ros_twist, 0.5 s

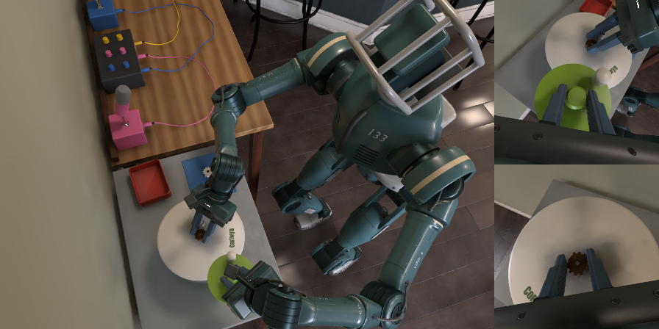R 588 14 151, 53 26 -81, 44 -90 0, 29. L 575 164 226, 16 -62 -77, -97 -24 0, 29. Base. Camera 666 362 1121, -25 -42 -87, -87 49 2

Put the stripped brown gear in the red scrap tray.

right_twist: {linear: {x: 0.004, y: -0.016, z: 0.063}, angular: {x: 0.00, y: 0.00, z: -0.01}}
right_gripper: {position: 0.001}
left_twist: {linear: {x: 0.000, y: 0.000, z: 0.000}, angular: {x: 0.00, y: 0.00, z: 0.00}}
left_gripper: {position: 0.000}
cmd_vel: {linear: {x: 0.000, y: 0.000}, angular: {z: 0.000}}
